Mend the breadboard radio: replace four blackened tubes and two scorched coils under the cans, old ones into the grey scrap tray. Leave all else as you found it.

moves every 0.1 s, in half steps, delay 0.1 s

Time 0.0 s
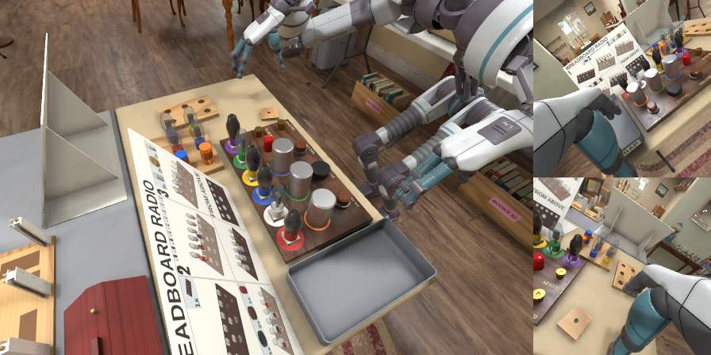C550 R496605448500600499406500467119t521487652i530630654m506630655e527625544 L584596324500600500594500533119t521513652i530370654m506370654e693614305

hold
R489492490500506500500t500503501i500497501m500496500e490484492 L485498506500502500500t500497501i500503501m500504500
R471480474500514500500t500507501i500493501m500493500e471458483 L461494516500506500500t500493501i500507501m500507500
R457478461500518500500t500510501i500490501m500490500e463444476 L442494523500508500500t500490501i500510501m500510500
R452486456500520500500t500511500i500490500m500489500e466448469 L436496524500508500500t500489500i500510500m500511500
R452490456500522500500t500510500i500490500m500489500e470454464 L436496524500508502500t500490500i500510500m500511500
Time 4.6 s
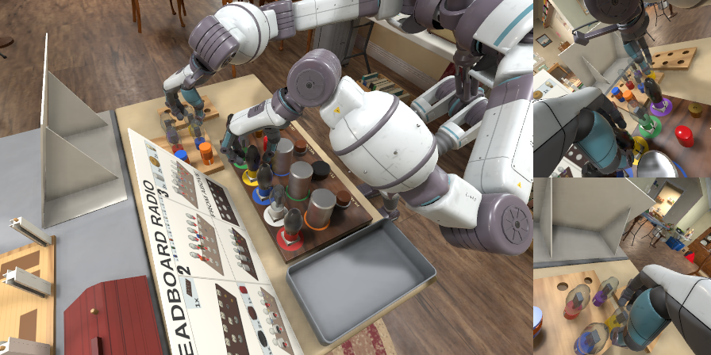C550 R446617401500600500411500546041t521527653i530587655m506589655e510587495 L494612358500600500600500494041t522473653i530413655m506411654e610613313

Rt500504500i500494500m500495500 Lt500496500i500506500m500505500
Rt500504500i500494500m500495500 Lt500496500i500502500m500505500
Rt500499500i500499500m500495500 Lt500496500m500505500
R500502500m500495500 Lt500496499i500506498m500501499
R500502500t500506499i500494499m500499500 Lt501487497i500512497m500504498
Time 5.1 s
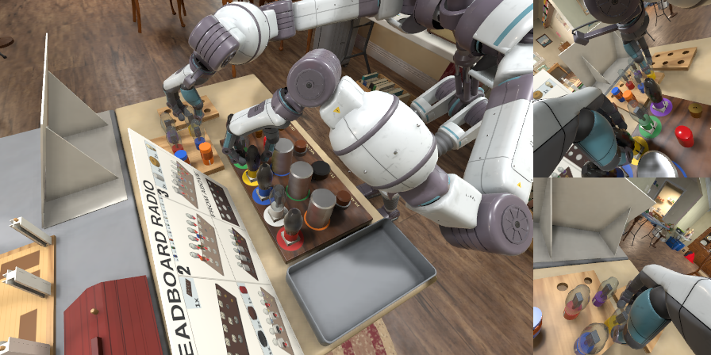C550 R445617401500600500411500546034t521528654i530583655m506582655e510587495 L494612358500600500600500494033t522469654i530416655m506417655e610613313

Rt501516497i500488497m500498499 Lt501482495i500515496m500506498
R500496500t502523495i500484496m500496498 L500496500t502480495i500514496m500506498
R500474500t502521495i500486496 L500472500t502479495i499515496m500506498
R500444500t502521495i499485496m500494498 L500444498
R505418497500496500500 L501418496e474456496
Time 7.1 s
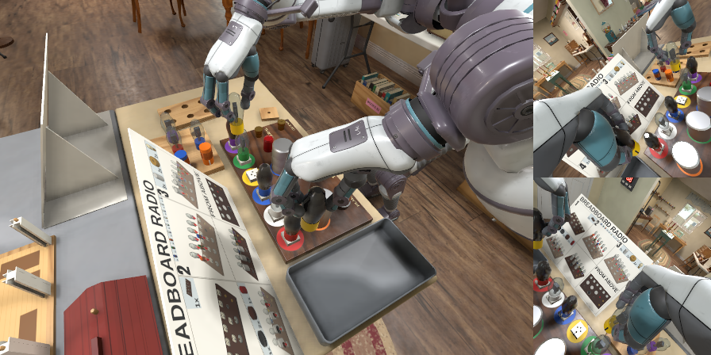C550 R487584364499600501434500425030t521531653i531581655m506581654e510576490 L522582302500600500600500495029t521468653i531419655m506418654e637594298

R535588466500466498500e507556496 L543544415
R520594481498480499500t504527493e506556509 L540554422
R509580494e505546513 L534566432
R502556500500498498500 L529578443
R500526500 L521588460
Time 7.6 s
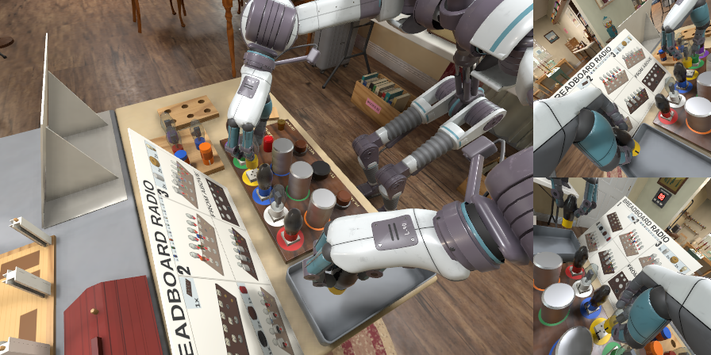C550 R494606358499600500453500412030t521531653i531581655m506581654e511589489 L533597281500600500600500495029t521468653i531419655m506418654e655595295

L514590474500500500500t505474492
L507574488
L503550497
L500526502
hold
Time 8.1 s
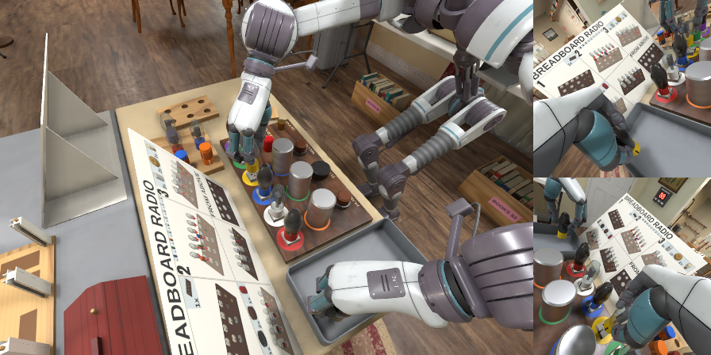C550 R494608357500600500453500412030t521531653i531581655m506581654e512591490 L535616276500600500600500495029t522468653i531419655m506418654e664598296

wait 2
L500500500
R502504500498502499500t505527492 L500502500
R504508499498504499500 L500506500
R504510499500504500500 L500508500
R502508500 L500508500
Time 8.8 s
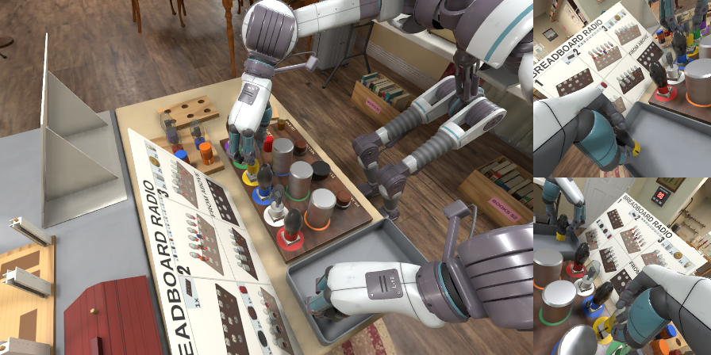C550 R494609357500600499451500413030t522531653i531581655m506581654e512592490 L535617276500600500600500495029t522468653i531419655m506418654e665599296

R502510500 L500506500
R500510500 L500504500
R500512500
R500512500
R500512500
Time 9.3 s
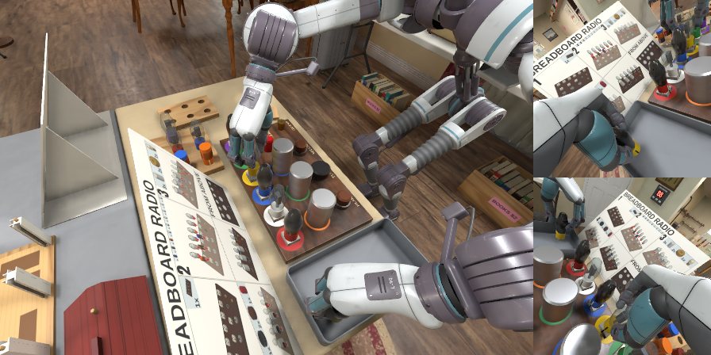C550 R495611357500600500451500413030t523531653i531581655m506581654e512593490 L535618276500600500600500495029t522468653i531419655m506418654e665599296

R500510500
R500508500
R500508498
R500510500
R500514500
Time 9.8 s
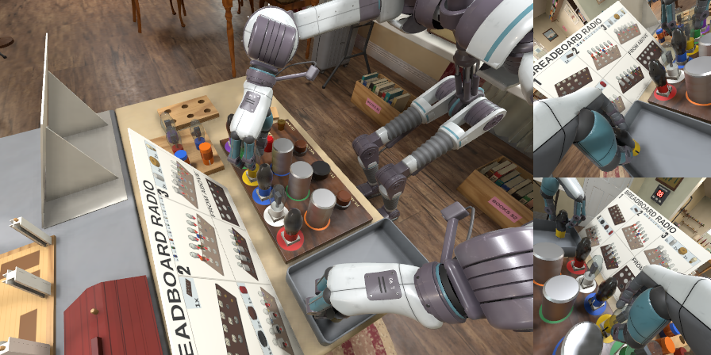C550 R495613357500600499451499413029t523531653i531581655m506581654e512595490 L536618276500600500600500495029t522468653i531419655m506418654e665599296

hold
R500500500 L498502499
hold
hold
R500502500
hold
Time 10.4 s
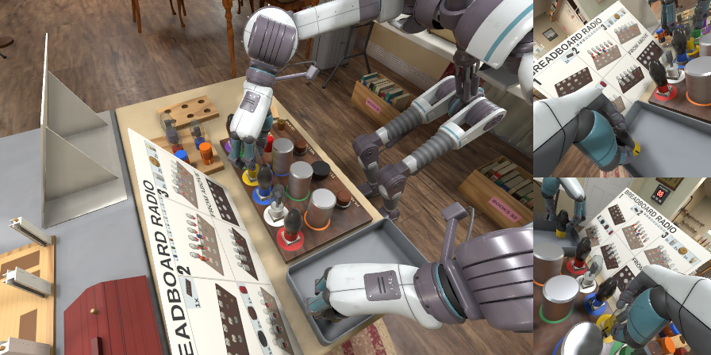C550 R495613357500600499451500413029t523531653i531581655m506581654e512595490 L535618276500600500600500495029t522468653i531419655m506418654e665599296

L500502500
Rt501514497i499490497m500496498 Lt503487497i499509498m500504499
R500504500t499500500i500499500m500499500 Lt501500500i500501500m500501500
Rt500499500i500501500m500501500 L500504500t500501500i500499500m500499500
hold
Rt501500500i500501500m500501500 Lt500500499i500499500m500498500
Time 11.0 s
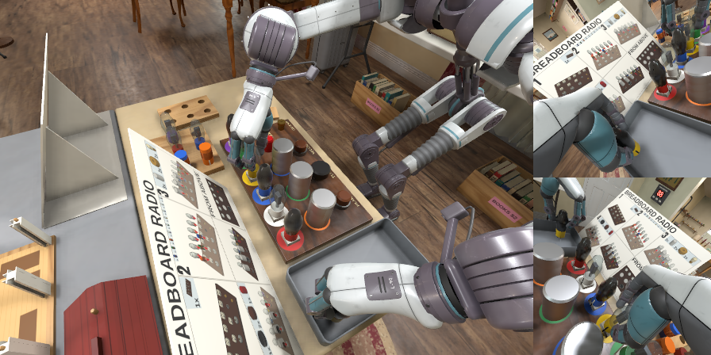C550 R495613357500600499451500413033t522529653i531583656m506582655e512595490 L535618276500600500600500495032t522470653i531418655m506417654e665599296

Rt500499500m500501500 Li500499500
Rt500495500i500505500m500505500 Lt500504500i500495500m500495500
Rt499492500i499511499m500509500 Lt499508500i500489499m500492500
R500484500i499509499 Lt499507500i499492499
R500454500t499498500i499504499 Lt500502500
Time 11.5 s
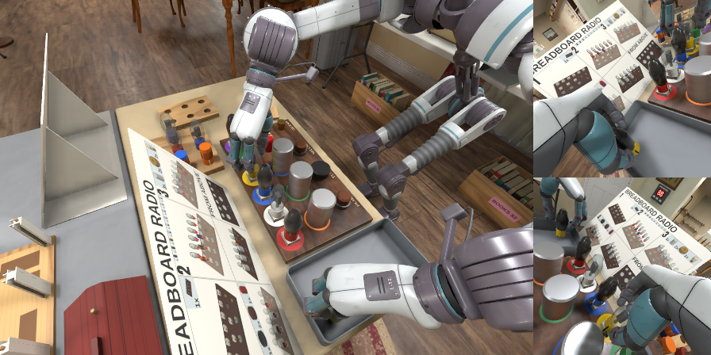C550 R495613358500600500451500413046t522524653i531591655m506589655e512595490 L535618276500600500600500495045t521475653i531410655m506410654e665599296

R493434504500508500500t500501500m500501500 L500484500i499500500
R479432516500522500500t500502500 L500458500
R462446528500538500500 L498436507
R446472538500554500500e494470510 L490422519
R439490544500562500500e494476510 L477430541500502500500
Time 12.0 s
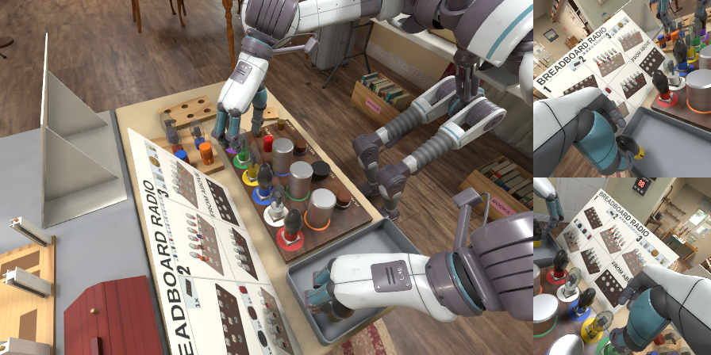C550 R489598362501600499433500426048t522524653i530592655m506592655e511587489 L535608277500600500600500495047t521476653i530408654m506408654e663598296

R437498545500564502500e497482503 L463454567
R437500545502564501500e499486494 L455478585500504500500
R437498545502564501500e500482490 L454486590
R439502544502564501500e498468490 L455490592500504500500
R438504542502564501500e496440493 L455490594500504500500
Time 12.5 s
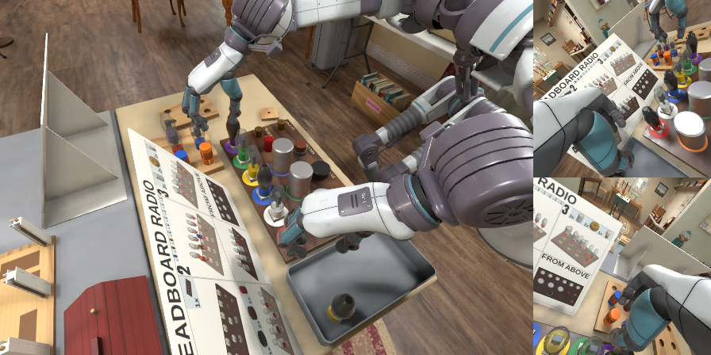C550 R471597374501600499403501477048t522524653i530592655m506592655e510582490 L524598297500600500600500492047t521476653i530408654m506408654e650599297

R439506544502564501500e497430495 L454494594500504500500
R439510544502562501500e500430490 L455496592500504500500
R448518538502554501500e502444485 L453500592
R461522526502538501500e503468489 L453498592502504500500
R479520516500522502500e502492491 L454498590
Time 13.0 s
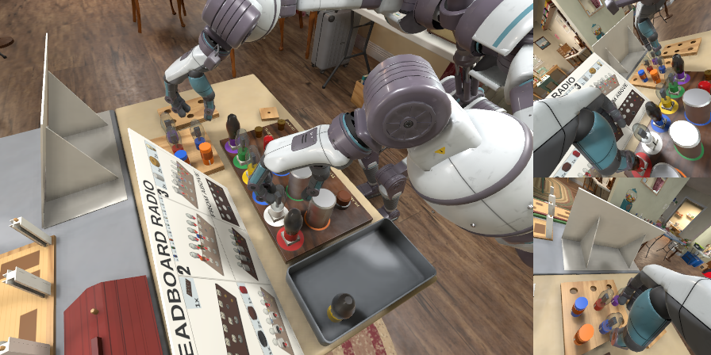C550 R456600385500600500405500532048t522524653i530592655m506592655e510566488 L511597323500600499599500489047t521476653i530408654m506408654e633603301

R491510506 L456500589500504502500
R498500500 L464498577
L473500556500502500500
L484500533500502500500
hold
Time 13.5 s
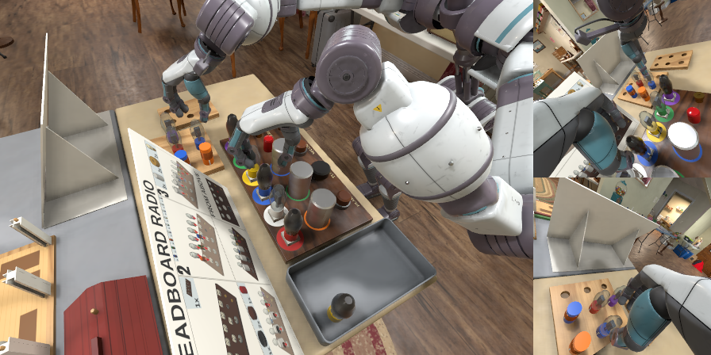C550 R454602386500600500407500538048t522524653i530592655m506592655e510565486 L501597343500600500599500486047t522476653i530408654m506408654e617605307

L500500502
hold
L500500500
R499510502 L500510500
R497526505500502500500 L500528500
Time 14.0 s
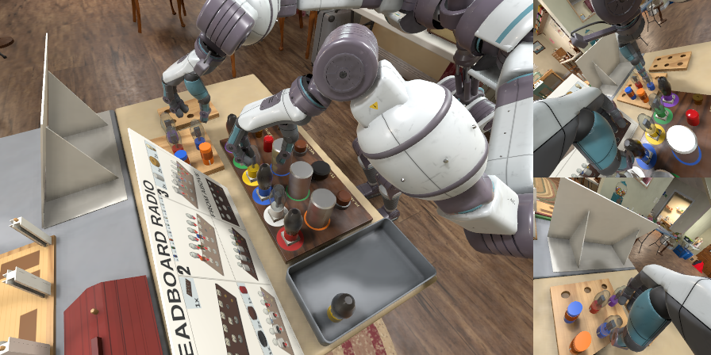C550 R454603386500600500407500537048t522524653i530592655m506592655e510565486 L501597343500600500599500486047t522476653i530408654m506408654e616605308

R497544505 L500546500
R499558502 L500560500
R500556500 L500558500
R500544500e500518498 L500544500
R500522500e500506498 L500524500
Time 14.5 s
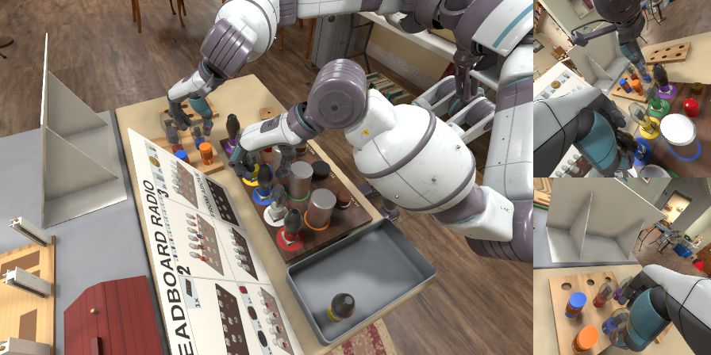C550 R453615386500600500408500538048t522524653i530592655m506592655e510572488 L501610343500600499599500486047t522476653i530408654m506408654e620611308

R500508502e499502502 L502510501
Le503496497
hold
hold
R502504500t500504500i500497500m500496500 L500504500t500497500i500503500m500503500
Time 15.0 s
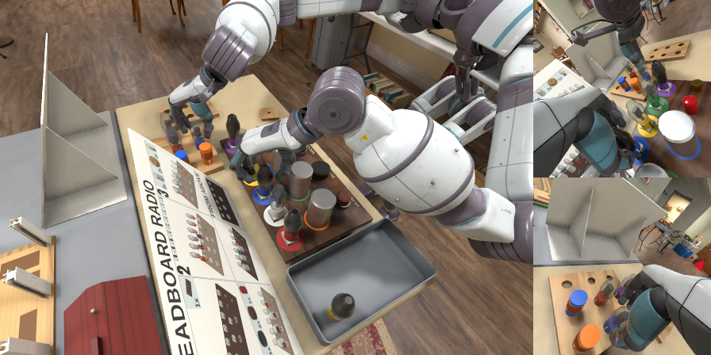C550 R453617387500600500408500538048t522524653i530592655m506592655e510573488 L501612344500600499599500486047t522476653i530408654m506408654e621612308

Rt500505500i500495500m500495500 Lt500496500i500504500m500505500
Rt500505500m500495500 Li500504500
Rt499505500i500495500m500495500 Lt500497500i500504500m500505500
Rt499504500i500495500m500495500 L500500500t500497500i500504500m500505500
Rt500505500i500495500m500495500 Li500504500
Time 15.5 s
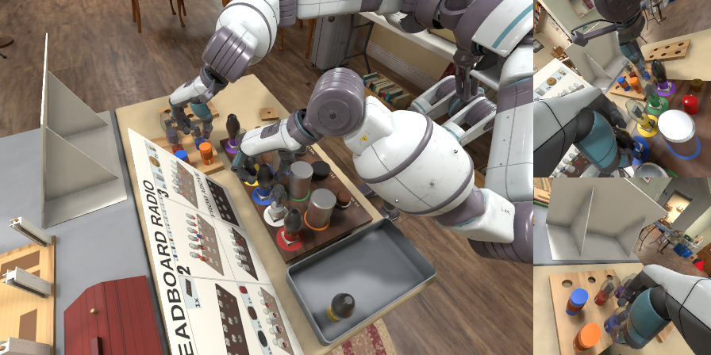C550 R453618387500600500408500538036t522530654i530586655m506585655e510573488 L501613343500600499599500486037t522472653i530413654m506414654e622612308

Rt500500499i499500500m500495500 Lt500497500i500504500m500505500
Rt500505498i500497499m500499499 Lt500502500i500499500m500505500
Rt501515496i500491498m500496498 Lt500501500i501500500m500499500
R500496500t502524494i500486496m500494497 L500496500t500491499i500506499m500502499
R500472500 L500470500t501481496i500512497m500505498
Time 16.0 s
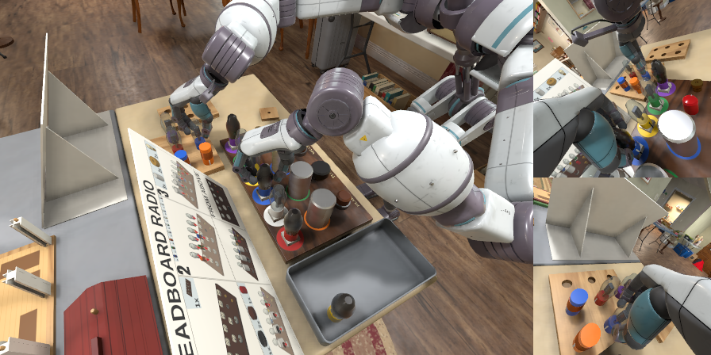C550 R453618387500600500408500538031t522532653i530584654m506583654e510573488 L501613343500600499599500486035t522472653i530415654m506418655e621612308

R500444500i499486496m500493497 L500440500t501485497i499509498m500505498
R505418495500496500500 L503410497t501486496i499509497
R514406488502490500500e502448491 L506396490t501485496i500510497m501505498
R527406477502476500500m501493498e501446498 L511392477
R538414464500464500500e501454506 L519402460t501485497
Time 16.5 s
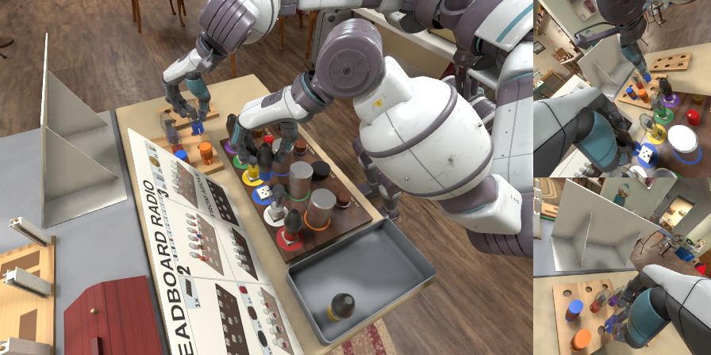C550 R455599385500600500406500533029t522533653i530583654m505582654e510565487 L502592342500600500599500486030t522469652i530417654m506418654e616604308

R550430452500454498500e502466508 L530428439500502500500
R559446446500446498500t501524493i500484495e501476504 L539458418
R563462441500440498500m500492497 L546484404500502500500t501484496i499510497
R563474439498440499500 L549504399502502500500t502481495i499512497m500506498
R562484441498440499500 L547518401502504500500t502478494i499514496m500507497
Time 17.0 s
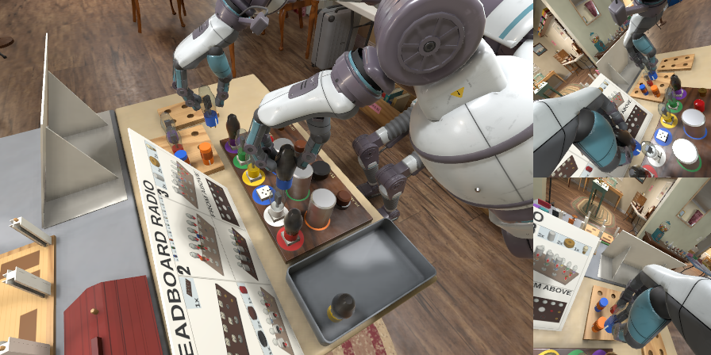C550 R471583371500600501401500484029t521533653i530583654m506582654e510556487 L512579322499600500599501484030t522469653i530418654m506418654e622595302

R563490441498440499500e500508498 L546528406t502477494
R563498441498440499500e500510492 L544542411500502498500t502476493i499516495m500509497e572502482
R563502441500440498500e502516485 L541556416i499516496
R563512441500440498500e503524479 L536572429
R563530441498442499500e502534477 L529590443
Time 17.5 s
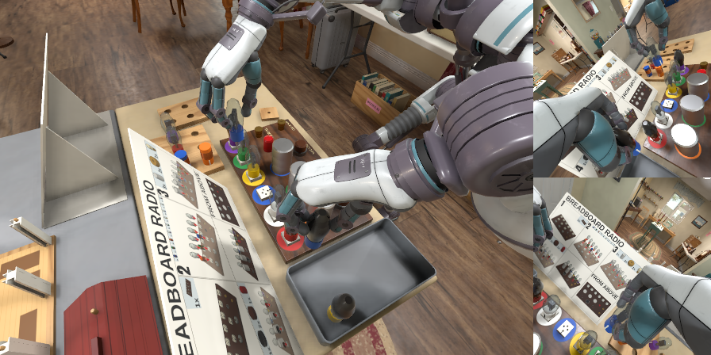C550 R488581355499600501425500434029t521533653i530583654m505582654e511558485 L524590298500600500598500482029t522468653i530418654m505419654e641596297

R556552445498446499500e503546479 L517600463498502500500t502479495i500515496m501508498
R548570453499452496500e504552483 L511598479t501484496i500512497m501506498
R533588467499466496500 L506582490
R520592481498482499500 L501556498i499511497
R511578493498492499500 L500528500t501481495i499513496
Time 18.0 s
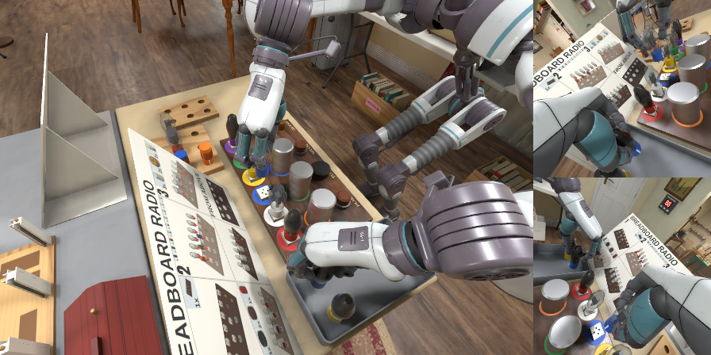C550 R501599343500600501459501409029t521533653i530583654m505582654e512570479 L528614290500600500598500481030t522469653i530418654m505419654e655602297

R502554500 Lt501483496i499511497
R500526502
R502508500
hold
R500500500
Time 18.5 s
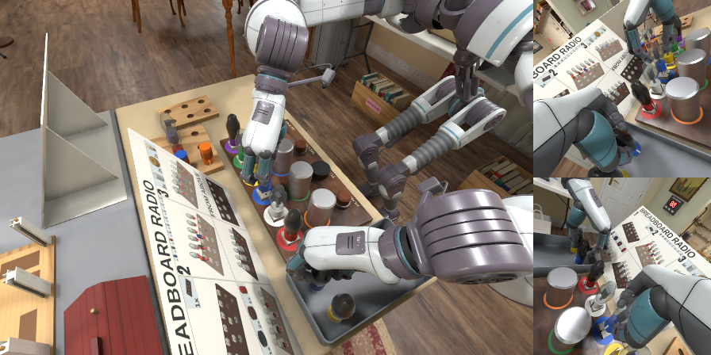C550 R502608343500600500461500408029t521533653i530583654m505582654e512578480 L528616290500600499598500481030t522469653i530418654m505419654e656603297

hold
R500504502498496500500 L500504502
R503508503496494501500 L500506502
R501510504496496501500 L500506500
R500510502 L500506500
R500510500 L500508500t501480495i500513496
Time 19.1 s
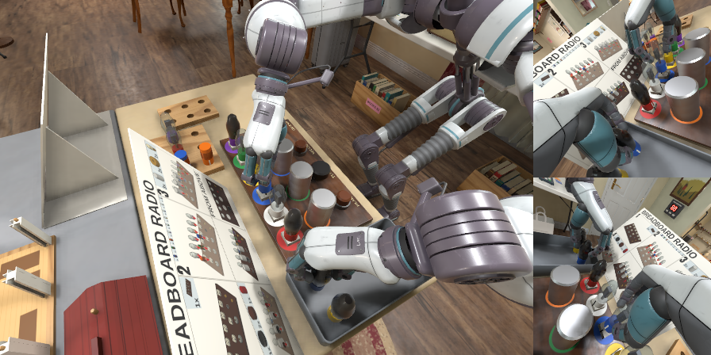C550 R502609343499600498463498407029t521533653i530583654m505582654e512580482 L528617290500600499598500481030t522469653i530418654m506419654e657604298

R500512500 L500510498t502478494i500514496m501507498
R500512498e499498504 Lt502475493i500516495m501508497
R500512498
R498496500e501504498 L500502498
hold
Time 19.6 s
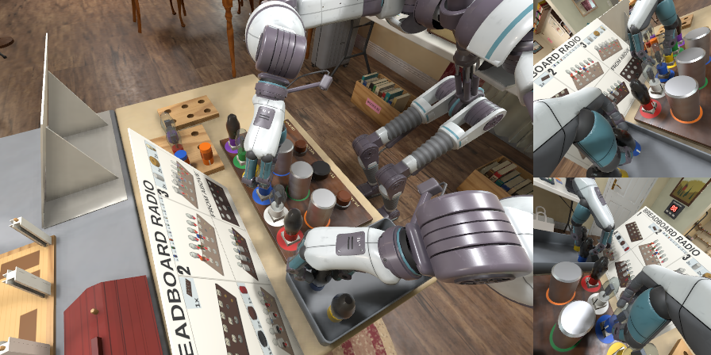C550 R502612343499600498463497407029t521533653i530583654m505582654e512581482 L528617290499600499598500481029t522468653i531419654m506419654e657604298

L500502500
hold
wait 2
R500500498
R500504498
R502506500
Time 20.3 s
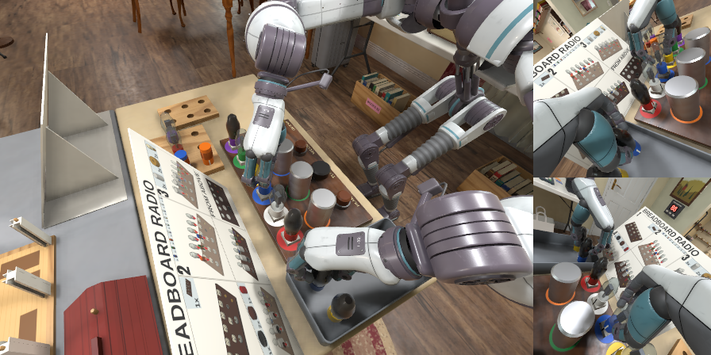C550 R502611343500600498463498407029t521533653i530583654m505582654e512581482 L528617290500600499598500481029t522468653i531419654m506419654e657604298

R500508500
R500506500
R500506500 Lt502478494i499513496m500507498
R500506500 Lt502477494i499514496
R500508500 Lt503475493i499515495m500508497
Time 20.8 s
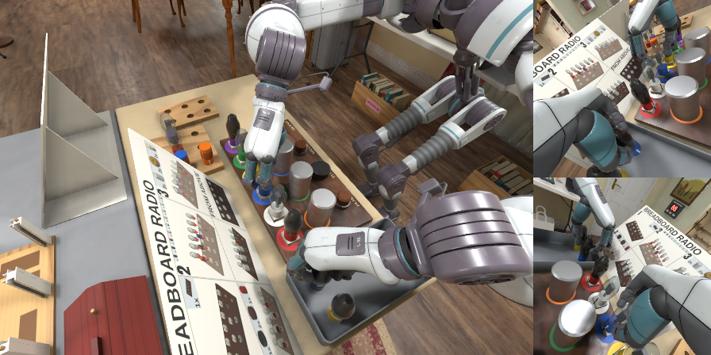C550 R502613343499600498463498407029t521533653i530583654m505582654e512582482 L528617290500600499598500481029t522469653i531419654m506419654e657604298

R500512500 Lt502482495i499511497m500506498
R500512500 Lt502483496
R500500500
Lm501505499
hold
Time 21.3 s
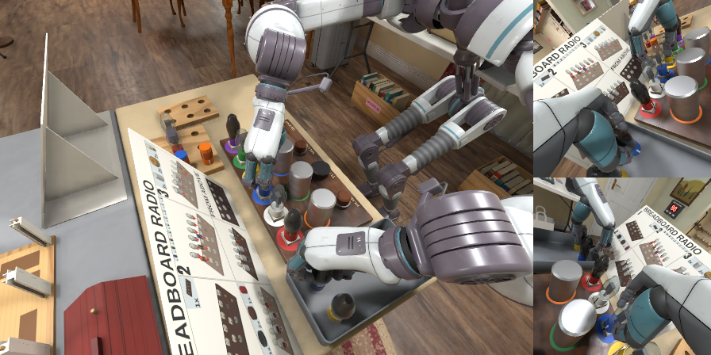C550 R502613343499600497463497407029t521533653i530583654m505582654e512583482 L528617290500600499598500481029t522469653i531418654m505419654e657604298

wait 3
R500502500t501523494i499485496m501492498 Lt502484496i499510497
Rt501511498i499493499m501496499 Lt501492499i499505499m500503499
R500504500t500499500i501500500m500499500 L500504500t500501500i501500500m500500501
Ri500501500m500501500 Li500499500m500499500
hold
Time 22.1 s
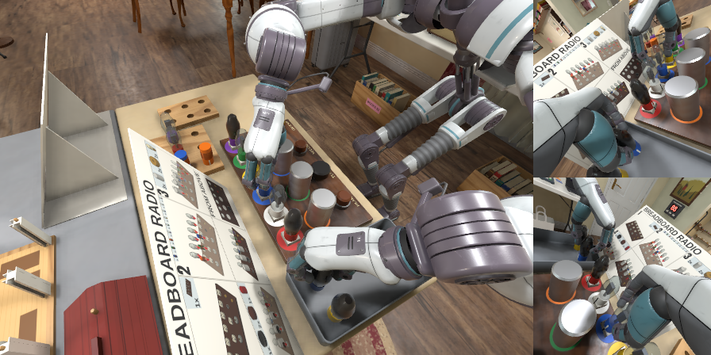C550 R502613343499600497463497407030t521532653i530584654m505583654e512583482 L528617290499600499598500481031t522470653i530418654m506419655e657604298

Rt500499500i500501500m500501500 Lt500500499i500499500m500499500
Rt500499500i500501500m500501500 Lt500501500i500498500m500498500
Rt500495500i500505500m500506500 Lt500505500i500494500m500493500
R500496500t500493500i499507500m500508500 Lt500507500i500492500m500490499
R500472500 Lt500505500i499494500m500493499
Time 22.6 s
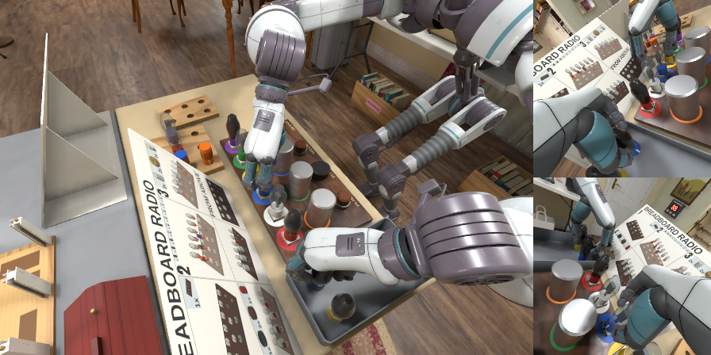C550 R502614343500600498463498407036t521530653i531586654m505586654e512583482 L528617290500600499598500481037t522472653i531414654m506415655e657604298

R498448500t501497500i500502500 L500494500t500501500m500497500
R486432510500508500500m501500500 L500472500
R470430522500518500500e494456510 L499448502
R446452540500530500500e492462525 L493428514
R427480553502542500500e492478533 L485422531
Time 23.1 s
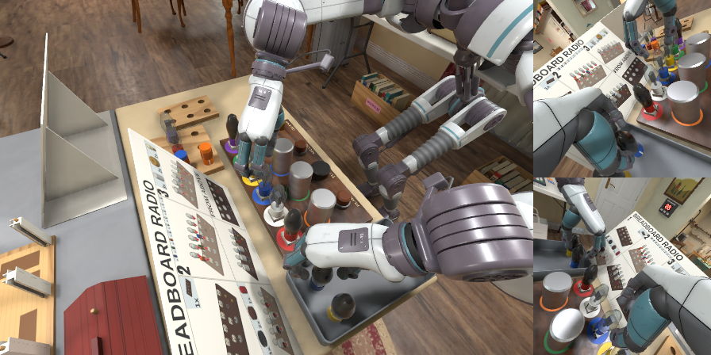C550 R499600345499600498458498410047t521524653i530591654m506592654e511576483 L528612290500600499598500481047t522476653i530408654m506408654e655602297

R416498560502548500500e492486535 L471444557
R414500561500548500500e492486535 L458470581500498500500
R414500561500548500500 L454484590
R418500560502548500500 L455490592
R418500560502548501500 L455492592
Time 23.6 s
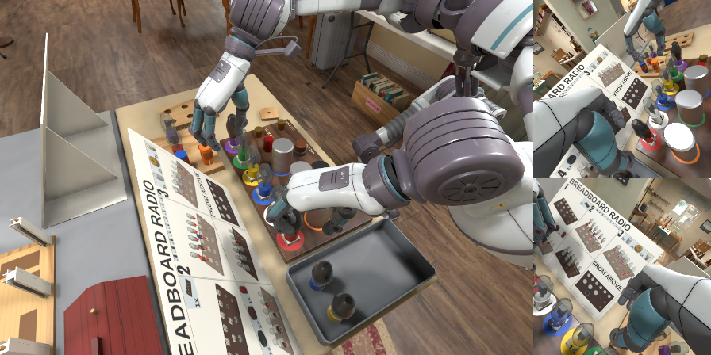C550 R477598361500600498424499436047t522524653i530591654m506591654e509571492 L520599307500600499598500482047t522476653i530408654m506408654e642601299

R418502560502548501500e499486511 L455496592500498500500
R418504560502548501500e499482511 L455496592
R417502562502548501500 L455498594
R417506562502548501500 L455498594
R416506560500548502500 L455498592e437502528
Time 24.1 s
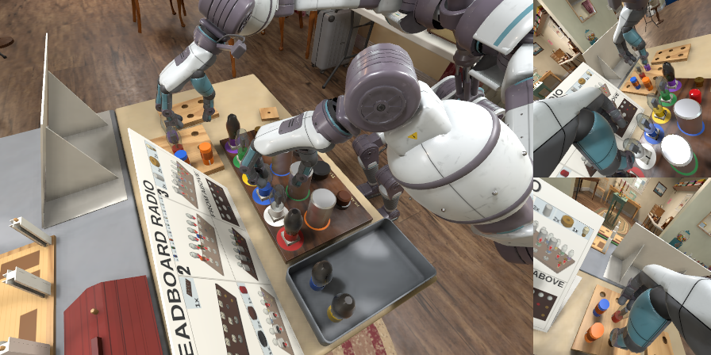C550 R454598377500600499403500476047t522524653i530591654m506591654e509568495 L507597332500600499599500483047t522476653i530408654m506408654e624605304

R418508558502548501500 L455500592500498500500
R425510554502544501500 L455500592
R444516541502534501500 L455502594
R461518526502522501500 L455500592
R481512513500510502500 L455500592500498502500
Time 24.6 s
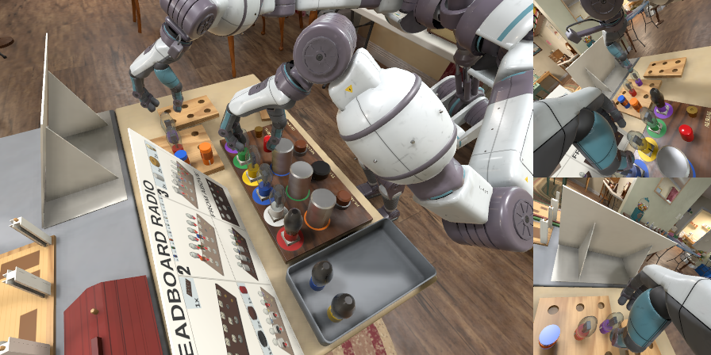C550 R434601392501600500401501517047t522524653i530591654m506591654e509568491 L494597357500600499599500484047t522476653i530408654m506408654e606606314

L455500592
L457498591
L460500586e441492546
L467500566
L478500545
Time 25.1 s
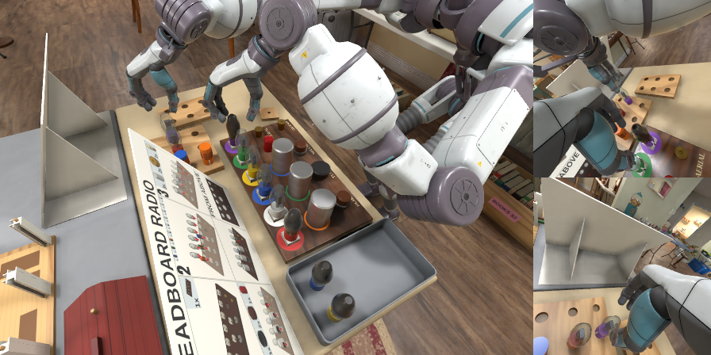C550 R431602394500600500402500521047t522524653i530591654m506591654e509568490 L482597382500600499599500485047t522476653i530408654m506408654e587606326

L491500521500498502500
hold
L502500500500500500500
L500500500
R500502500 L498504500
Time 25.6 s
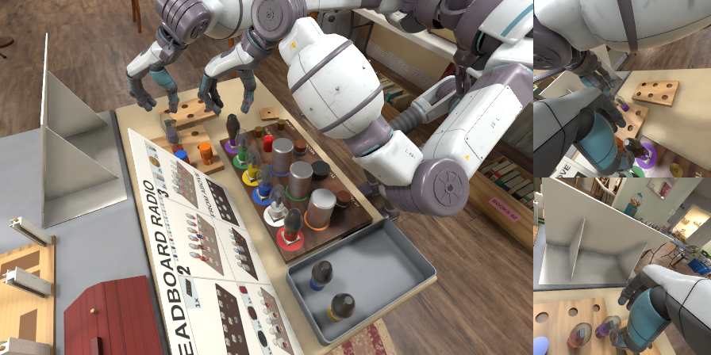C550 R431602393500600500402500521047t522524653i530591654m506591654e509568490 L479597388500600499599500486047t522476653i530408654m506408654e583605330

R498518500e498500500 L500518500
R498538500 L500536498
R498554500 L500554498
R500562500 L498562499
R500552500 L500552500
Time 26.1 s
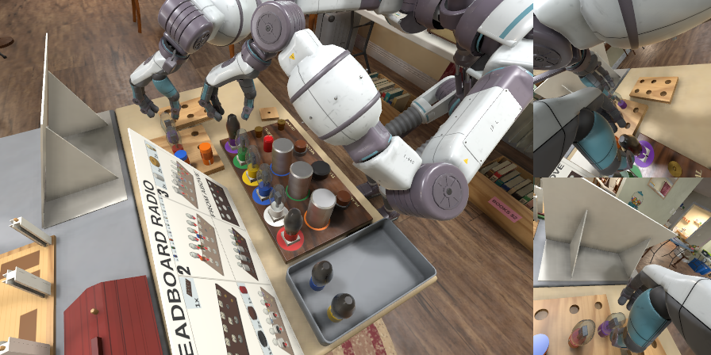C550 R431609394500600500402500521047t522524653i530591654m506591654e509571491 L479604388500600499599500486047t522476653i530408654m506408654e586609330

R500534500 L500534502
R502516500 L500514500
L502506500
hold
L500500500
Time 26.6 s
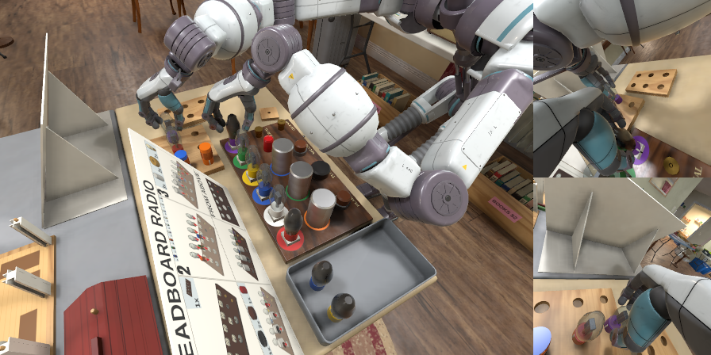C550 R431618393500600500402500521047t522524653i530591654m506591654e509576492 L479613387500600499599500486047t522476653i530408654m506408654e588614330

Rt500501500i499499500m500498500 Lt500499500i500501500m500502500
Rt500505500i499496500m500495500 Lt500495500i500504500m500505500
R500502500 L500502500m500505500
Ri500496500m500495500 Li500504500m500505500
Rt500503500i500496500m500495500 Lt499497500i500504500m500505500
Rt500503500i500496500m500495500 Li500504500m500505500
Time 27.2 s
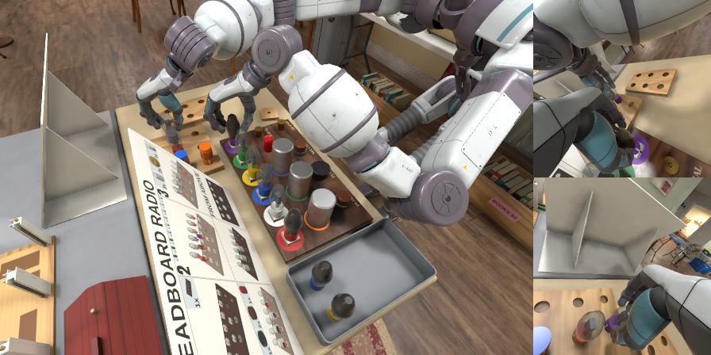C550 R431618393500600500402500521038t522529653i529587654m506586654e509576492 L479613387500600499599500486038t522471653i530412654m506413654e588614330

Rt500503500i500496500m500495500 Lt500497500i500504500m500505500
Rt500499500i500496500m499500500 Lt500501500i501500500m500501500
Ri500495500 Lt501492499i500505499m500502499
Rt500504499i500498499m500498499 Lt501482496i500511497m500505498
R500496500t501515497i500494498m500494498 L500496500t502475494i499516496m500508497
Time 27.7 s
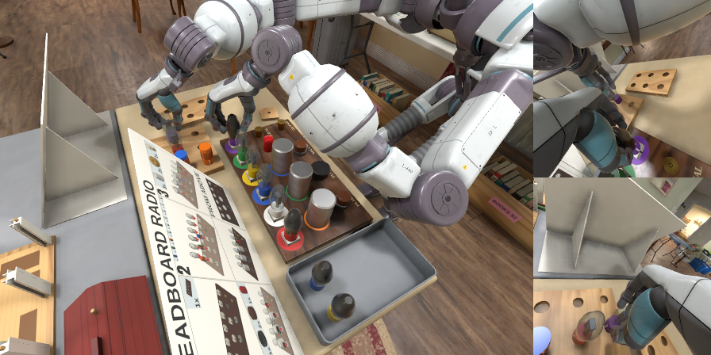C550 R431618393500600500402500521034t522528653i530582655m505583655e509576492 L479613387500600499599500486033t522470653i530415655m506417655e588614330

R500474502t501517497i500494498 L502470501
R500450502500494500500t501513498e497468505 L506442500t502476493i499517495m501510497
R502446501500474500500t501514497i500492498m501495499 L535426501t502476493
R505456503500452500500t501517496i500490497m501494498 L565424504e510468475
R505468505500442498500t501518495i500489497 L580428498e519470468
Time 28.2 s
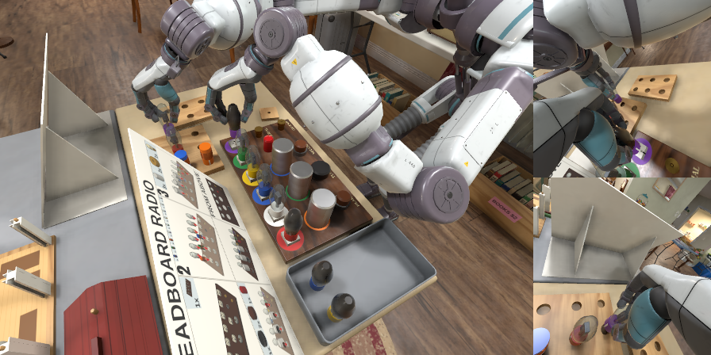C550 R431610393500600500401500513030t522531653i530582654m505581654e509571494 L482603388500600499599500486030t522468653i529416654m506418654e587609329

R505470505500442498500t501521494i500487496m500492497 L579432486e525472467
R515476500498442499500t502523494i499486496 L569438462501502498500
R528482497498442499500t502524493i499485496m500491497 L558448436
R552492493498442499500 L553470417
R575500487498442499500e500518549 L553490406
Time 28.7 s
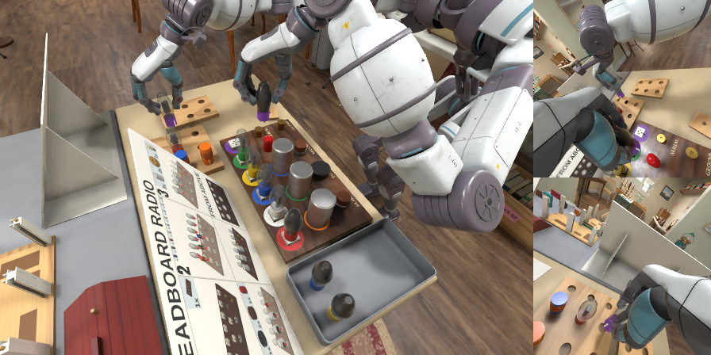C550 R435602394500600501409500459029t522532653i530582654m505581654e508571507 L501585381499600499599501485030t522468653i529417654m506418654e595602319

R591504483500442498500e502520543 L554498402500502498500
R598504481500444498500e502520534 L551496401
R602506480499446496500e503520528 L549496401
R601510483499444496500 L547498401
R597510484499446496500 L545496400500502498500
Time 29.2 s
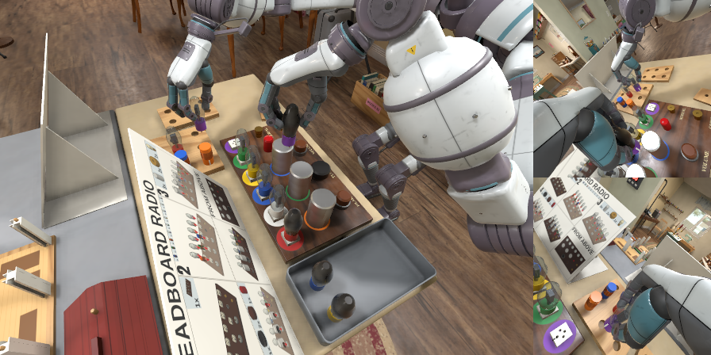C550 R459603390499600501442500419029t522532653i530582654m505581654e508576518 L516583355499600499599501484030t522468653i529417654m506418654e617602306

R591512483499450496500 L545498400
R566520485499464496500 L545498400
R539524490500478498500 L545502402
R517520496 L545506402500502500500
L545510402
